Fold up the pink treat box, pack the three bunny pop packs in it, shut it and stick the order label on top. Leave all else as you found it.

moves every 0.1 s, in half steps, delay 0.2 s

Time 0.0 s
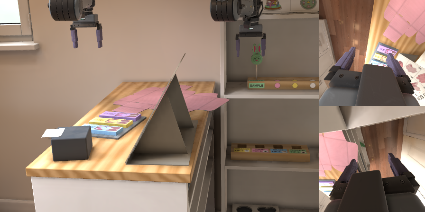C516 R592583716500600500598500482094e554525634 L422564698500600500598500482094e423517609

hold
B500504499
B499514497
B499527495
B499540493
B498550491
B498557490
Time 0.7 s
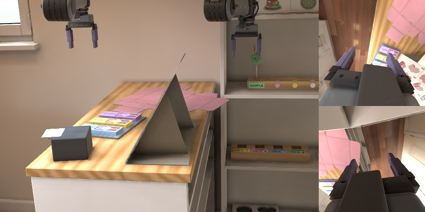C516 R580583716500600500598500481094e543525634 L410564701500600500598500480094e412517611

B498560489
B498560489
B498557490
B498550491
B499541492
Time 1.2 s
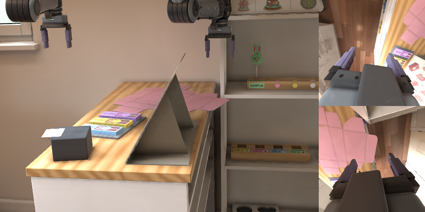C516 R554583717500600500597500477094e512525637 L383564709500600500597500477094e379517619

B499529494
B500516497
hold
hold
hold
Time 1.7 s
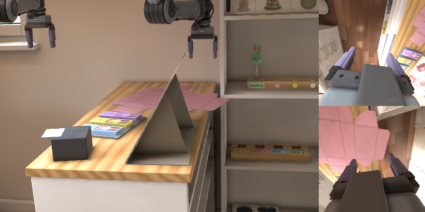C516 R542583718500600500597500475094e498525639 L371564713500600500597500475094e366517623

hold
hold
hold
hold
R500508500e500508500 L500508500e500508500
R500524500e500524500 L500524500e500524500
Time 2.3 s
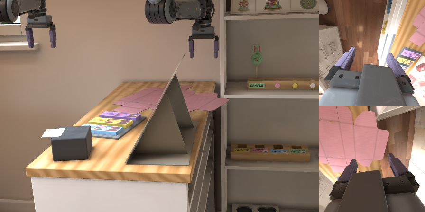C516 R542584718500600500597500475094e498525639 L371564713500600500597500475094e366517623

R500540500e500538500 L500540500e500538500
R500548500e500542500 L500548500e503542500
R500550500e500542500 L500550500e504540498
R500544500e500540500 L500544500e501540498
R500532500e500540500 L500532500e497540500
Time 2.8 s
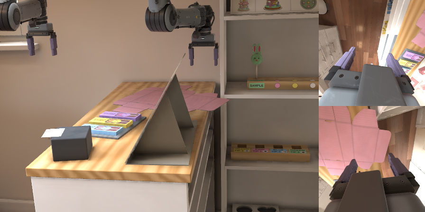C516 R542594718500600500597500475094e498534639 L371575713500600500597500475094e366526623

R500514500e498530499 L500514500e494530501
hold
R500500500 L500500500
hold
hold
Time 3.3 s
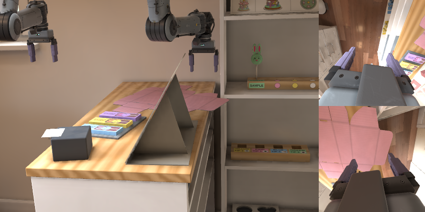C516 R542599718500600500597500475094e498541639 L371579713500600500597500475094e366532623

hold
L503502503
L514506511501504498500
L530510524504510498500
L551516536505514497500
L569520548509518495500
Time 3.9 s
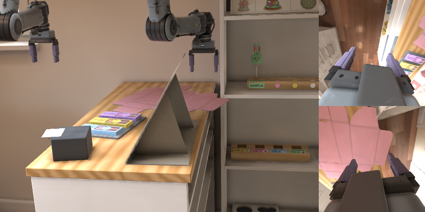C516 R542599718500600500597500475094e498540639 L376581716501600502596499471094e366533625

L589522559512524494500
L608520567513530493500e523520554
L630518572516536493500e531520561
L651514574520540491500
L664508568522544489500
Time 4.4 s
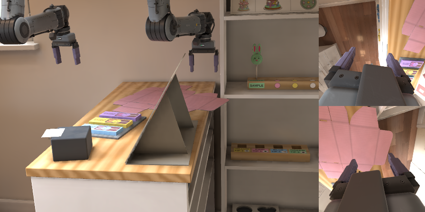C516 R542599718500600500597500475094e498540639 L406587734509599513584500445094e370538639

L676502560523550490500
L686498547525552492500e529508591
L685498532525554492500e530502594
L677500517523558493500e533494593
L664506501524560496500e531488592
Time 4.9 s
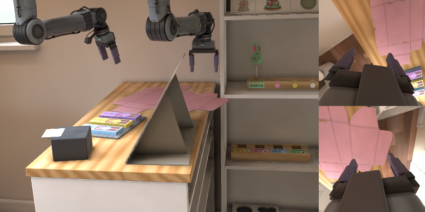C516 R542599718500600500597500475094e498541639 L454587746525593526549511413094e377541664

L642514489521560499500e530482594
L613524481516558503500e527476591
L585536481513554506500e525470590
L554546484512550510500e522464584
L523550493509546515500e521460579
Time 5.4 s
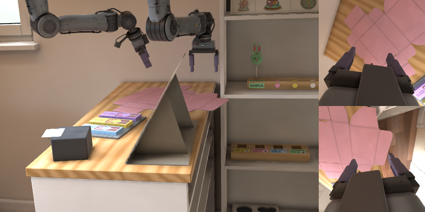C516 R542599718500600500597500475094e498541639 L486594743536590525497527404094e385535690

L495552506506540518500e518458573
L472550519505532522500e516458567
L456546529502526523500e513460560
L447538537501522521500e513460551
L442528543502516520500e509462543
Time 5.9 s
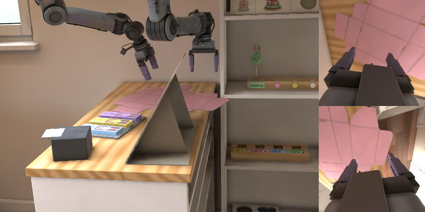C516 R542599718500600500597500475094e498541639 L482607746527594520464529411094e390524710

L445520543502510520500e509468536
L451514535502506517500e507474529
L462508528501506511500e504480521
L474504520499504507500e503486513
L487502510
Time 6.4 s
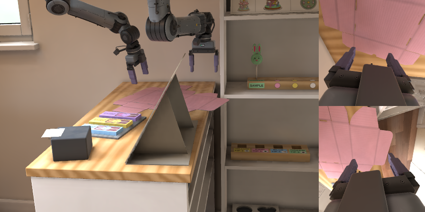C516 R542599718500600500597500475094e498540639 L468612757513597520451524416094e392516719

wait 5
L501500498
hold
hold
hold
hold
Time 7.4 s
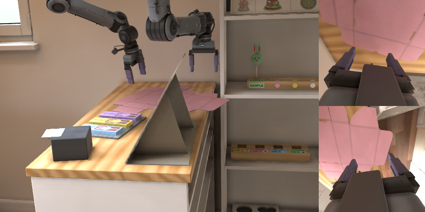C516 R542599718500600500597500475094e498540639 L467612758512597519450522416094e392515719

R496500502500502500500
R489502507501508498500
R483504512503512497500
R473506514504516495500
R466508516505522497500
R456510519505526497500 L500500500
R447512521508528496500
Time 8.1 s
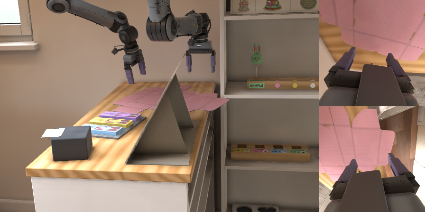C516 R537600721503600502594498465094e498541637 L467612758512597519450522416094e392515719

R438514519510532498500e504500480
R428514516510534500500e505500478
R423516512512536502500e501500480
R414518510512538504500e496502479 L500500500
R408520503512538507500e498502477
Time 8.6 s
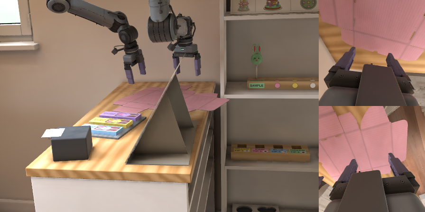C516 R518604726507599510576501435094e499541632 L467612758512597519450522416094e392515719

R406520496511536509500e498500477
R407518491511534512500e499498479
R408518487509534515500e498500480
R411516482506532515500e497500482
R418514480504528514500e497500482
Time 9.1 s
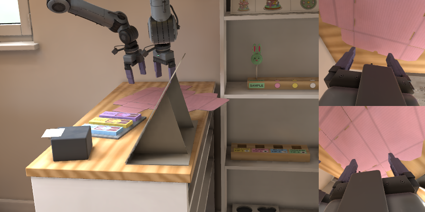C516 R495608726503598518552513416094e499541626 L467612758512597519450522416094e392515719

R428512478504524514500e497498482
R440510479504522511500e498498483
R453506482502516510500e499498489
R464504487501512508500e499500492
R481502492
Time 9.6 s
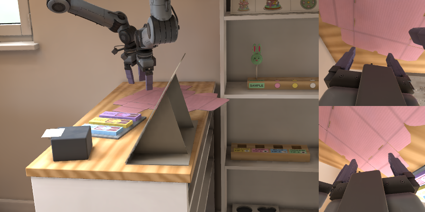C516 R473612720496598522527522406094e499540622 L467612758512597519450522416094e392515719

R493502497
hold
hold
hold
R500536500500502500500 L500536500502500501500
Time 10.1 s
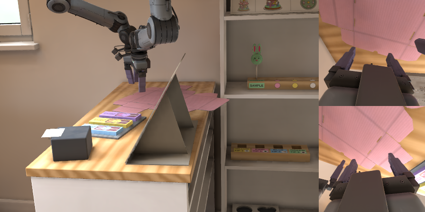C516 R471612719495597522524523406094e499540622 L467612758512597519450522416094e392515719

R502572501 L500572503
R501576498 L501578498
R500560500 L500562500
R502538501 L497538500
R500518500 L498518499
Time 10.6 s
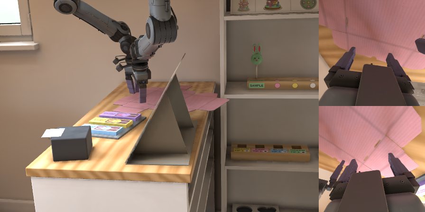C516 R471627719495597522523523405094e498541626 L467627758511597519450523417094e405516713

R500510497 L498510499
R502512494 L494512495500498500500
R512512489502492501500 L490514487500490500500
R522512482502482501500 L486514479503482500500
R532514480503478500500 L484514472503478500500
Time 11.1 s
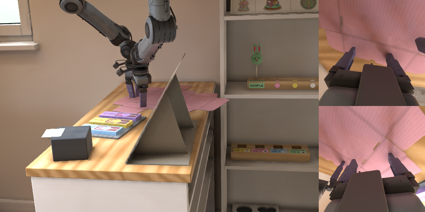C516 R471629718493598521527522406093e498541626 L466629758510598520454522414093e407516711

R536514478501476498500 L485516467500476500500
R538514479501474498500 L486516466500474500500
R539514480504472498500e535496495 L488516464501474498500
R539514483504468498500 L489516463501472498500
R544514484504466498500 L491516460501470498500
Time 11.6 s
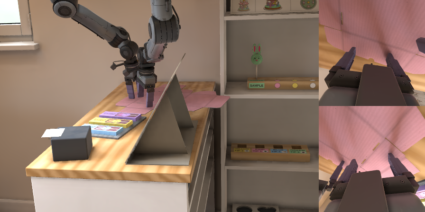C516 R477629716489598518544522413093e502540624 L463629753506598521472522407092e399520710

R550514489504466498500 L494516457501468498500
R559514494504464498500 L495516455502468501500
R557512502508462499500 L491516454500466503500
R552512506510460500500 L483516451499466502500
R547512505508458499500 L480516445500466500500
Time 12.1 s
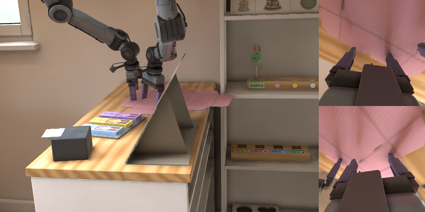C516 R484629712484598512567520429093e507540626 L462629746500597523501523403091e396525705

R542514503508456499500 L477516443500466503500
R536512509510456500500 L475516439499464502500
R537510515512456502500 L477516440499464502500
R541508523513456500500 L479516440499464502500
R545508531513454500500 L484516441499466502500
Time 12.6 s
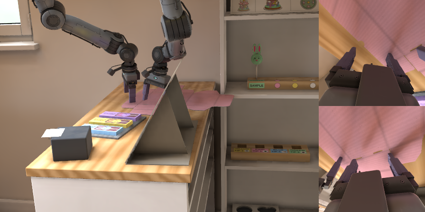C516 R487629709479598505586521454091e512539631 L456629735493597522535523409091e389531698

R509498502500502500500 L512498507500504500500
R508498506501514498500 L519498528
R500504500506496499497 L511500522503508500500
R506500505 L497504495
R500502500504494501500
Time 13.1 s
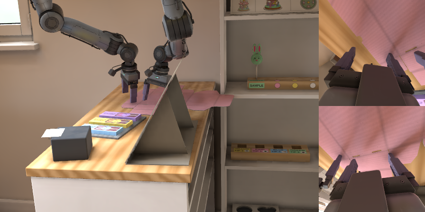C516 R488629709479598502589520458094e513539633 L457629734492598521540522411094e388532696

R502498501503498503500 L500498503502502501500
R497490503503510500500 L507490511502512501500
R492482504503522500500 L515480520500526500500
R486486504504536501500 L523484532500540500500
R488494506506548499500 L530494540499552502500
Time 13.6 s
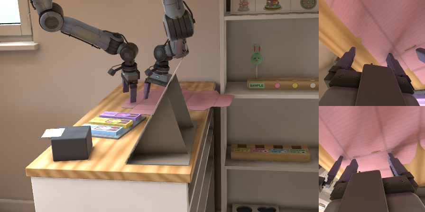C516 R487627709479598506586521453091e512539630 L459627736494597522530523408094e388531698

R488498506507552498500 L534498540499556502500
R487500507507552498500 L533500539499556502500
R488508506504542498500 L525510533502546501500
R490518502503530500500 L520518526500534500500
R497518500503518500500 L510518513500518500500
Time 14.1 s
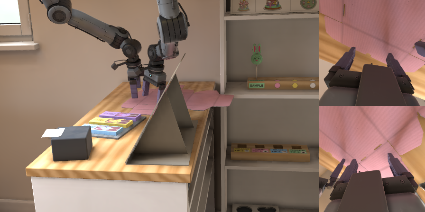C516 R483627711486597519556523421091e506539620 L467627747504597523483523404094e397523707

R500514500 L505512504500506500500
R500510497 L497512497
R499512494 L493510497
R487512497500500500500 L482512501
R474510500500502500500 L468512508502502501500
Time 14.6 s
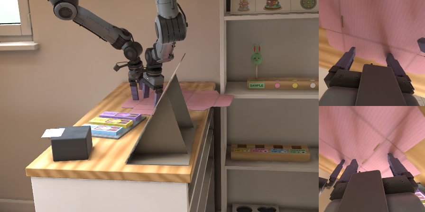C516 R483629711488597520550523417091e506539620 L468629748506598521474522406094e402521707

R461510504 L457512512
R457510506502504504500 L455512515504504501500
R458510507e493502512 L457512514504504501500
R455510508 L456512513
R457510509503502503500 L455512515504502501500
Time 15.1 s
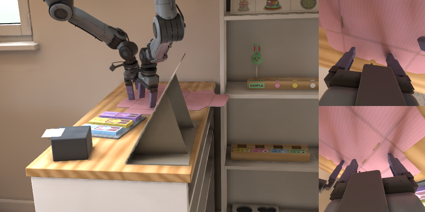C516 R476629713490597520548522415091e504540623 L462629751506598520472521406094e395522710

R454508509 L452512515
R454510509502502504500 L453512513504502501500
R458510510 L456510513
R458508510505502504500 L457510514
R461508510 L459510513
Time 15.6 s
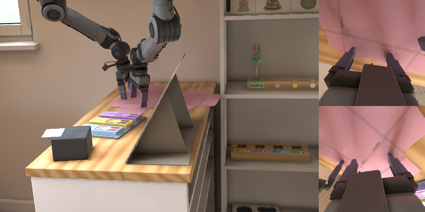C516 R467629717490598519547522414091e500540627 L453629755507598520471521407094e386523712

R467508506 L463510511
R472508506 L470510509
R483510502
R494510498 L493510499
hold
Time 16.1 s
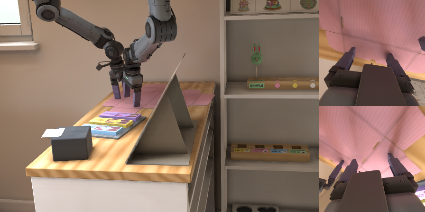C516 R461629719490597520546523414091e497541630 L447629757507598520470521407094e382522713

L497508497
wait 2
R508510496502492504500 L489510491503492500500
R517510498502482504500 L481512485503482500500
R527512499502478501500 L481512479503478500500
R528512497503478500500 L485514477503478500500
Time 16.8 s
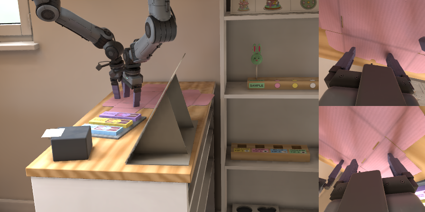C516 R461629719488597520549523416090e498541630 L446629757506598521474522406093e380523712

R527514496504476498500 L487514474502478501500
R527514496504474498500 L490514471502476501500
R528512494503474500500 L491514470503474500500
R528512494504472501500e530498511 L492514465503472500500e488512483
R529512493504470501500 L490514461503472500500
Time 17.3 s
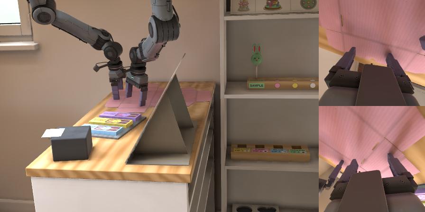C516 R466629720485597517566522428090e502540632 L443629753501598522494522403093e377526708

R530512491504468501500 L494514457502472501500
R529514490503468503500 L492514452500470500500
R529512490502468501500 L493514451501468498500
R529512490502466501500 L495514449502468501500
R528512491503466503500 L496514448502468501500
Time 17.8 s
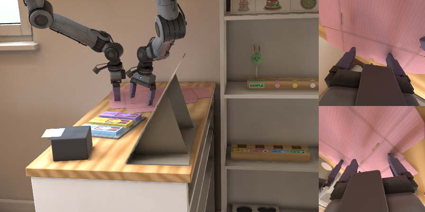C516 R473629718481597511584522450090e507540635 L441629744495598522523522405093e375530702

R528512494503466503500 L499514448502468501500
R525512495503466503500 L500514449502466501500
R525512495503466503500 L502512447502468501500
R523512493503466503500 L503512446502468501500
R521510494502468504500 L503512446503468503500
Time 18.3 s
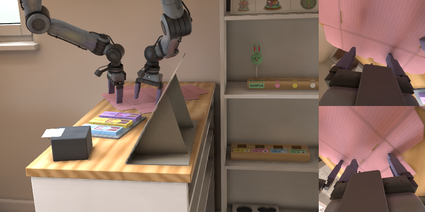C516 R479629718479598506594522474090e513538641 L441629735489598519547522415093e375534693

R519510495502468504500 L504512447503468503500
R518510497502468504500 L506512448502470501500
R515510497500468503500 L507512449500470503500
R516508503500468503500 L509512454500470503500
R514508509502468504500 L511512458500470503500
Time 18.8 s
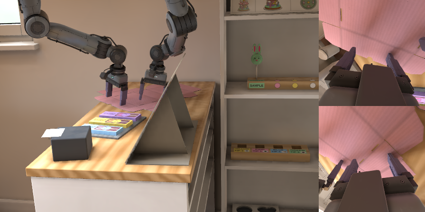C516 R484629718478598501598522502090e517536647 L443629723485598516570522432093e376537685

R511508509502468504500 L511512460502472504500
R508508509502470504500 L512510463502472504500
R507508511501472506500 L511510468502472501500
R506506512499472504500 L511510470500474503500
R504506511500472503500 L511510473502476504500
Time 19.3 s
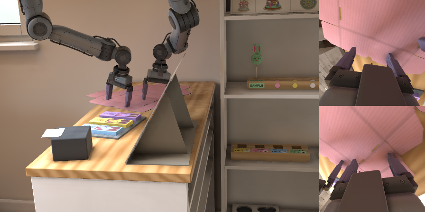C516 R487629721480598495594521528090e519533656 L447629715481598511585522453093e380538680

R503506513502472504500 L513510477502476504500
R500506510499476504500 L512510479500476503500
R500506510499476504500 L511508480500478503500
R497506510499478504500 L509510482500480503500
R497506507499482504500 L509510486500482503500
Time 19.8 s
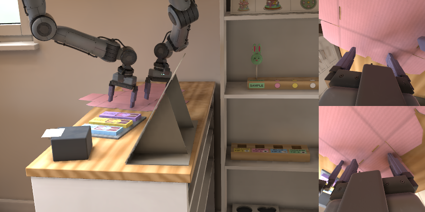C516 R489629725482598491585521548091e518530665 L451629710480598506594521473093e385539677

R496506502499488504500 L502510491500488503500
R497508495 L494510498
R495508493
hold
hold
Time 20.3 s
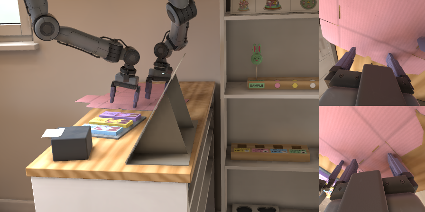C516 R489630726482598489580521556091e517528668 L453630708480598504596521482093e387539675

R497490497500496503503 L496492499502498504460
R496476502503500500500 L496478499502504501460
R488470518504520495500 L486478499497528495460
R478476531504540488500 L470488499492550491500
R468488536504548485500 L460492496490558490500
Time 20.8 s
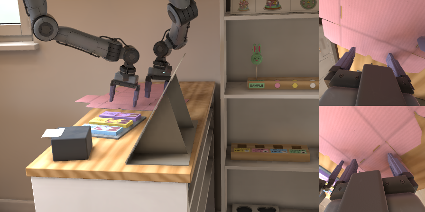C516 R488625728484598492584518552091e518529665 L451626708481598505594519472094e383539675

R470500535504550485500 L461492494492560488460
R474512535505550484500 L464494494492562488460
R475524534504546485500 L465494495490562490460e453496495
R484534523503530490500 L468496492490562490460e462496500
R493536512502514494500 L472500493493560492460
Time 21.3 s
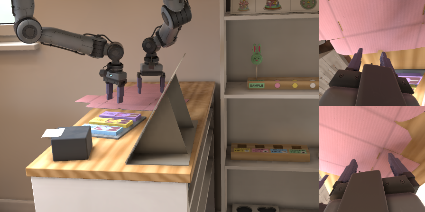C516 R481626737495600500599504513094e509531667 L442624706494600504568508427054e367540672

R499528502 L478506490495562496463
R500516500 L485510490496562499500
R504514495 L488514493497562500500
R506518489 L488514493500562500500
L488514490500560500500
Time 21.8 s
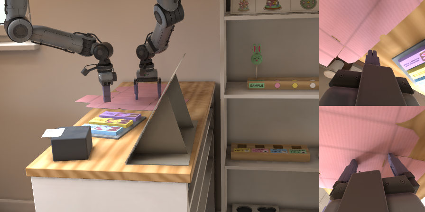C516 R479632739500600501600500502093e506530669 L436625704500600501516501401000e360538678

R504520488 L489514488499552502500
L493508492500534500500
L498504496500516500500
L500500497
hold
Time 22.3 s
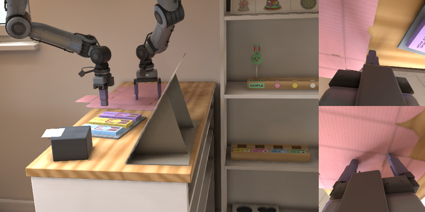C516 R479632739500600502600500502093e506530669 L433628703500600501470501404000e358535685

hold
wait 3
L498502496
L497502495
hold
hold
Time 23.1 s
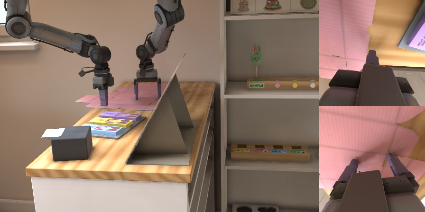C516 R479632739500600502600500502093e506530669 L433628702499600501470501405000e358535685

hold
L503514497498500499500
L505528497
L504524498498500499500
L503514503
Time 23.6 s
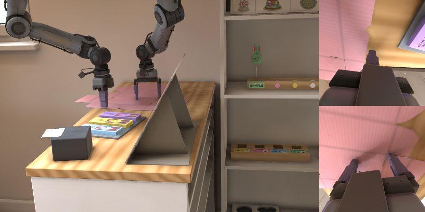C516 R479632739500600502600500502093e506530669 L433632702500600500470500405000e359535686

L502506510
L504504514
hold
L504502514
L502490510
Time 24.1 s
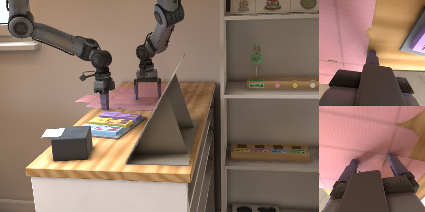C516 R479632739500600502600500502093e506530669 L434633703500600499470499405000e361535686

L502478507
L502470507
L502470510
L504472514510500498500
L506472518518500494500
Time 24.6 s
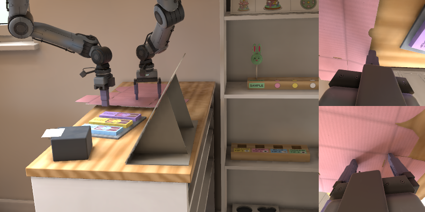C516 R479632739500600502600500502093e506530669 L434628705500600499470499405000e360536686

L506472521522500492500
L510472523525498492500
L510476526525498492500
L509478530522498492500
L503486541512486492500
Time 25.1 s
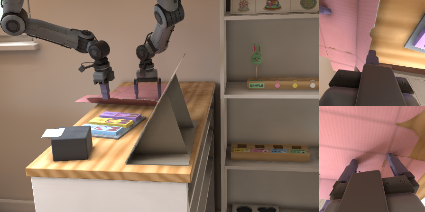C516 R479632739500600502600500501093e506530669 L435621709506598518470519406000e352532691

L492498548501474493500
L489504545494470495500
L493506543490468497500
L497506539488468498500
L498508534488468498500
